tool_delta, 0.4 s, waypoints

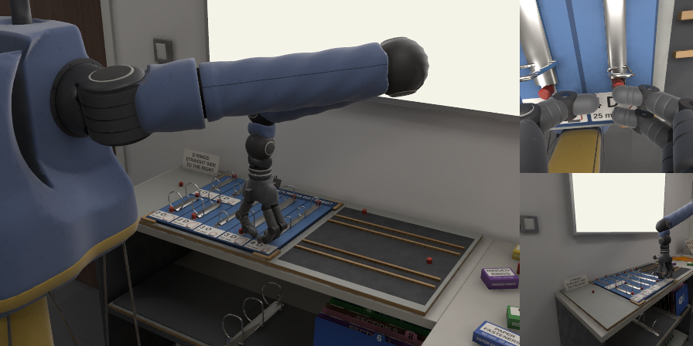R -11 784 1514, -2 100 -5, 74 -1 -68, 14, tips 0 -20 159, 15 15 154, -15 17 160. Base. Camera 1599, 0 36 93, 100 1 0

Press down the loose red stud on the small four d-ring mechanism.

R500498496502497499512t500497500i500514516m500504500 B500500500
